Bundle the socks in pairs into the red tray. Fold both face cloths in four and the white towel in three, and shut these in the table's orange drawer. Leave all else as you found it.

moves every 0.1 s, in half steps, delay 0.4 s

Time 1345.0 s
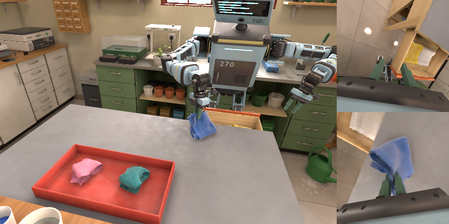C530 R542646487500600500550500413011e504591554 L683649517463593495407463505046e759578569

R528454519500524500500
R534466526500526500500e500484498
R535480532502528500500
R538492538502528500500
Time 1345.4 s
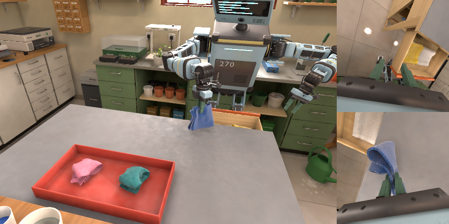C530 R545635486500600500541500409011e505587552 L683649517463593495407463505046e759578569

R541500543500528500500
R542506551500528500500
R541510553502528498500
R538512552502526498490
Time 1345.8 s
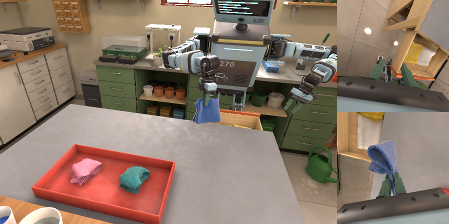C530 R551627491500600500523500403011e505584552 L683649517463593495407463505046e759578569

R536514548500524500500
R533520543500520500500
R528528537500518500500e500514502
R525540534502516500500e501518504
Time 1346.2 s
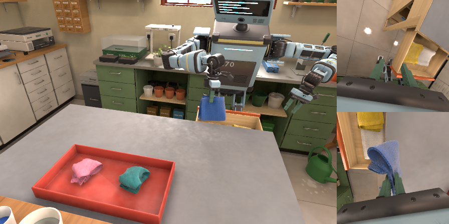C530 R560628502500600500503500400011e505586553 L683649517463593495407463505046e759578569

R522550530502514500500
R519556525500512498500
R514558518500510498500
R508554511500508500500
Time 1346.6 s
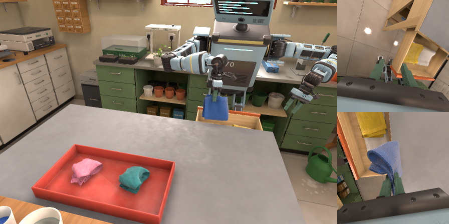C530 R567633511500600500488499401010e505590554 L683649517463593495407463505046e759578569

R505550503
R500546498
R499544496
R499538496
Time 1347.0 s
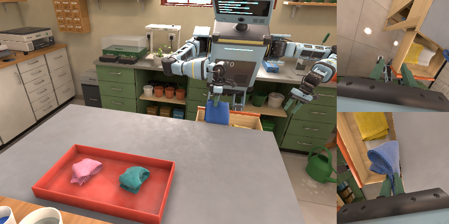C530 R571644517500600500480500402010e505596555 L683649517463593495407463505046e759578569

R499532496
R499518496
hold
R500500500
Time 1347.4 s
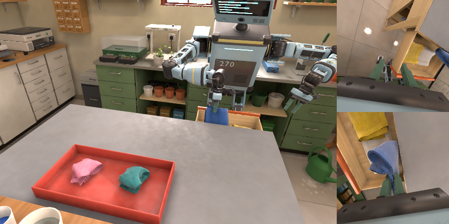C530 R572654517500600500478500402010e506601556 L683649517463593495407463505046e759578569

hold
hold
hold
hold
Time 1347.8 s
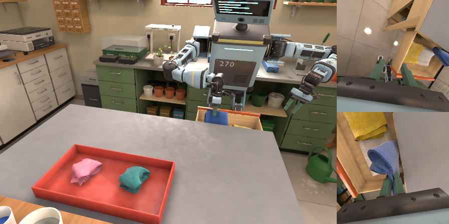C530 R572659516500600500478500402010e507603557 L683649517463593495407463505046e759578569

hold
hold
hold
hold
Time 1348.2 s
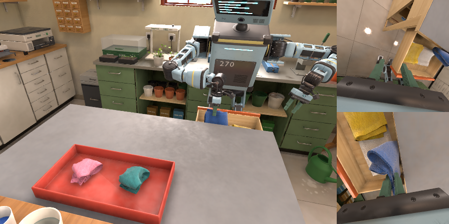C530 R572659516500600500478500402010e506603557 L683649517463593495407463505046e759578569

hold
hold
hold
hold
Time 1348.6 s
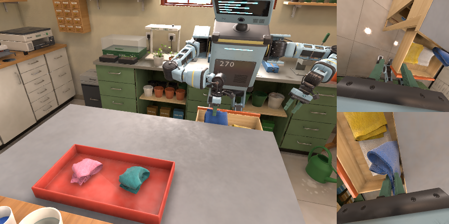C530 R572659516500600500478500402010e506603557 L683649517463593495407463505046e759578569

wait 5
R500514498
R500528498
R499536496
R499536496
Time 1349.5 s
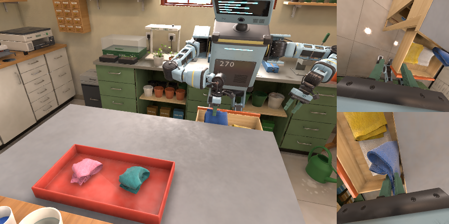C530 R572659516500600500478500402010e506603557 L683649517463593495407463505046e759578569

R500536498
R500534502
R503530504
R503528506e500508502
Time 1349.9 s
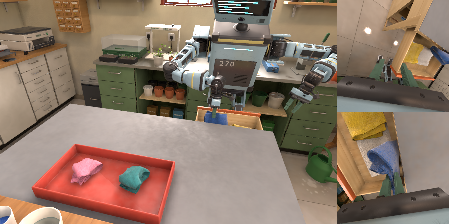C530 R571664516500600500478500402010e507606557 L683649517463593495407463505046e759578569

R502528512
R503526516
R504522520
R504522522
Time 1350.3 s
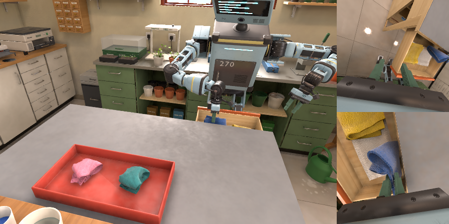C530 R572671516500600500479500402010e508609558 L683649517463593495407463505046e759578569

R505522524
R504522522
R506520521
R506522521498502500500
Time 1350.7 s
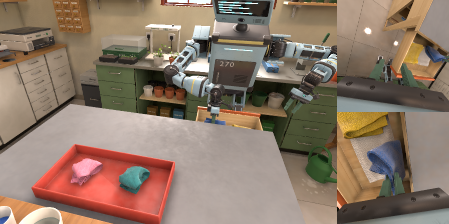C530 R572677519500600500479500402010e508611560 L683649517463593495407463505046e759578569

R504522522496502501500
R504522522
R504520522496500501500
R506520519
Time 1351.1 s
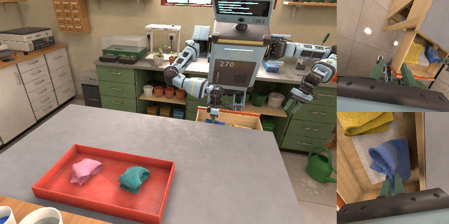C530 R573681524500600500479500402010e508614562 L683649517463593495407463505046e759578569

R506520519496502501500
R506520519
R503518518496500501500
R503518518496500501500
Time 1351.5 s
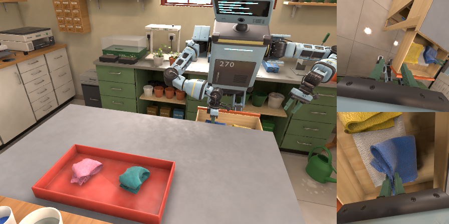C530 R574686529499600497478497402010e507617564 L683649517463593495407463505046e759578569

R503518518
R503516518496502501500
R503514518494500501500
R503514518494500501500
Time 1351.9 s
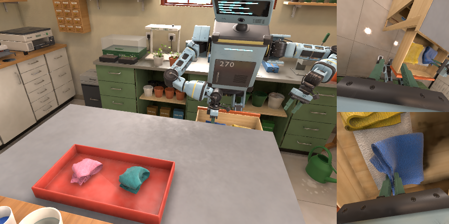C530 R575690533499600495478495403010e507620566 L683649517463593495407463505046e759578569

R503512518
R503510516496500501500
hold
hold
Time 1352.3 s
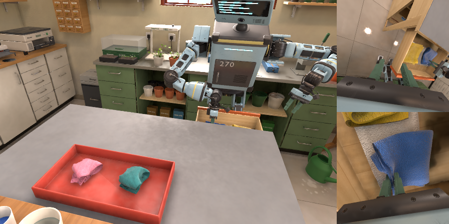C530 R576694537498600492478492403010e507622568 L683649517463593495407463505046e759578569

hold
hold
hold
R501502506
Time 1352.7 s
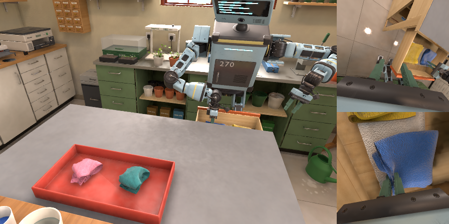C530 R577695540498599490479489403010e507624570 L683649517463593495407463505046e759578569

R502502512500500500506
R502500512
R501498506500500500510
R500498502500500500509
R500498500500500500510
R500496500
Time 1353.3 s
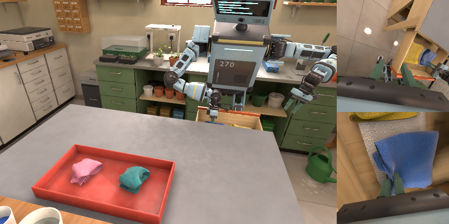C530 R577696541498599490479490403011e507624571 L683649517463593495407463505046e759578569

R500494502500500500514
R501490504
R501488504e497490494
R501484506502500500500
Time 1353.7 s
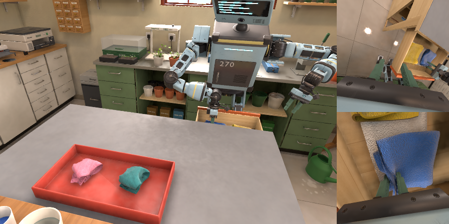C530 R577695542498599490479490403027e507624571 L683649517463593495407463505046e759578569

R502478508
R502472508504500499500
R501468506504500499503
R503466504504500499500
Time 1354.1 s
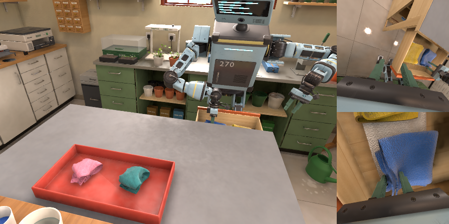C530 R577693542498599490479489403034e507623570 L683649517463593495407463505046e759578569

R502464502504500499500
R505458495504500499500
R508452490506500499500
R512450488506500499500
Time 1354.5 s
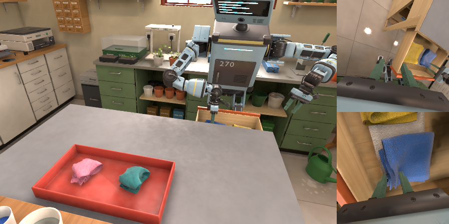C530 R578688544498600492479492403036e506621569 L683649517463593495407463505046e759578569

R511450486506500499500
R511454486506500499500
R510460486506500499500
R505476493
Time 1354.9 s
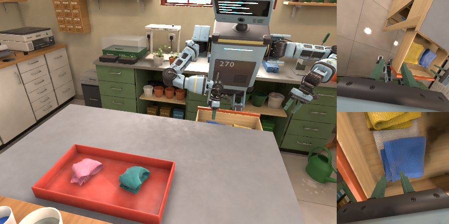C530 R579679543499600495478495402037e506618567 L683649517463593495407463505046e759578569

hold
R500500500
hold
hold
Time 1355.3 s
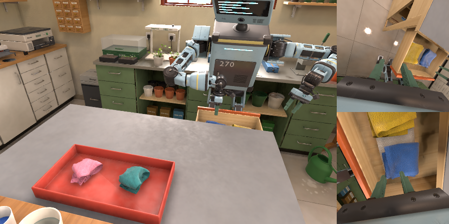C530 R581668539500600500478500402037e508614562 L683649517463593495407463505046e759578569

hold
R504502497498510498500
R505502493497522496497
R506502491495526495500
R508502488495528495500e500504502
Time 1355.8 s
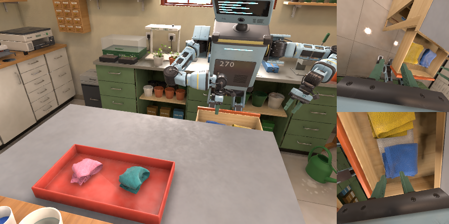C530 R581668539500600500478500402037e508614562 L683649517463593495407463505046e759578569

R508502490497530494500
R508502488497532494500
R508502488497534493500
R508502486497534493500
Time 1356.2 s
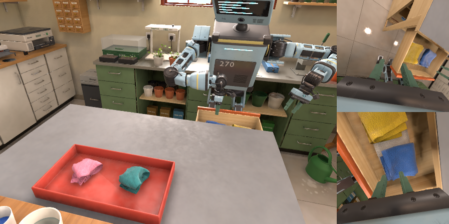C530 R583668538503600497464498407034e508615562 L683649517463593495407463505046e759578569

R508502488497534493500
R510502488496534491497
R510502486496534491500
R510504486498536490500
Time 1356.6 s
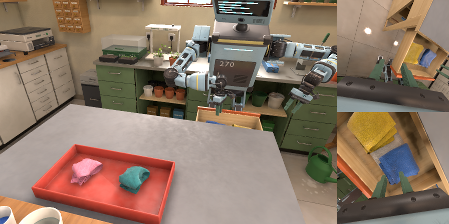C530 R584668535506600494442498418034e508617563 L683649517463593495407463505046e759578569

R510502488498536490500
R510504488498534490500
R510502488498534488500
R510504488498534488500
